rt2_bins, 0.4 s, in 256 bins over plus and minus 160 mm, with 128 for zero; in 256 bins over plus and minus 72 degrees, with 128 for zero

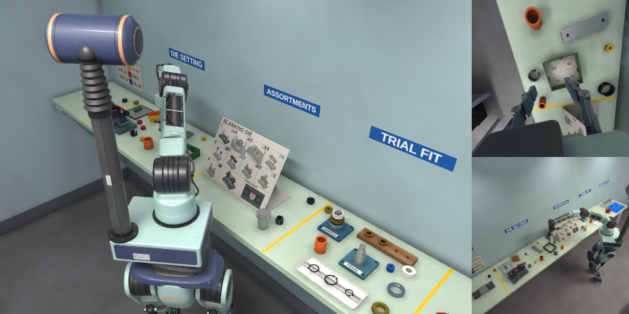R 676 187 170, 0 0 -100, 82 -58 0, 70. Base. Camera -971 -307 1089, 84 10 -53, 11 -99 0

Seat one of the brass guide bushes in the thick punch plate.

0 128 128 128 128 128 128 125 97 89 128
